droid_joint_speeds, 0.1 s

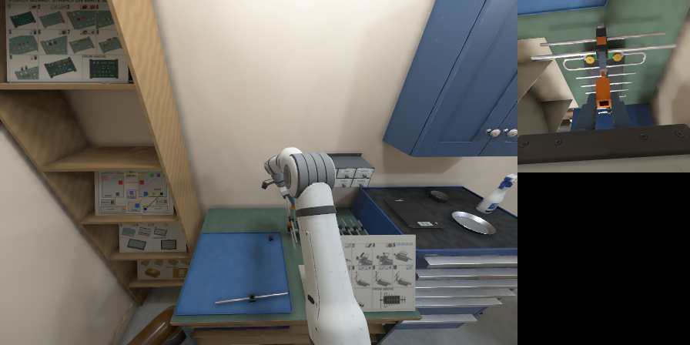R joints -6 40 81 -30 66 -69, 677 -34 1062, -1 -46 -89, 100 -1 -1, 19. Torso joints 564. Base. Camera 14 149 1619, 86 -2 -51, -2 -100 0

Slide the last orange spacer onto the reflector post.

[0.02, -0.02, 0.09, 0.03, -0.17, 0.04, 1.00, 0.000, 0.000, 0.000, 0.00]
